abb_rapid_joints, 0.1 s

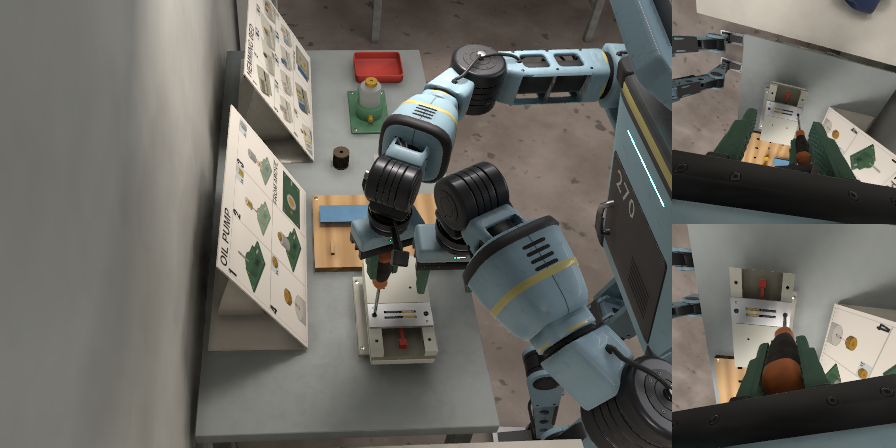R joints 106 0 -91 63 93 -91 134, 523 33 219, 0 -1 -100, 95 32 0, 29. L joints 116 38 -82 99 -74 100 154, 452 164 348, 0 -9 -100, 100 0 0, 60. Torso joints 496. Base. Camera 667 791 1193, -5 -66 -75, -100 5 3
T_ROB_R: MoveAbsJ [106.2,0.2,-91.1,62.7,93.1,-91.2,133.6], vmax, fine, tool0;
T_ROB_R: g_MoveTo 28.8;
T_ROB_L: MoveAbsJ [116.0,38.2,-81.6,99.0,-74.2,99.7,154.1], vmax, fine, tool0;
T_ROB_L: g_MoveTo 60.3;
Set_torso [496.3];
Set_base [0.0,0.0,0.0];

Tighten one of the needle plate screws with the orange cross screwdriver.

T_ROB_R: MoveAbsJ [106.5,0.7,-90.7,63.5,93.3,-91.4,132.8], vmax, fine, tool0;
T_ROB_R: g_MoveTo 0.0;
T_ROB_L: MoveAbsJ [116.0,38.2,-81.6,99.1,-74.2,99.7,154.1], vmax, fine, tool0;
Set_base [0.0,-0.1,0.0];
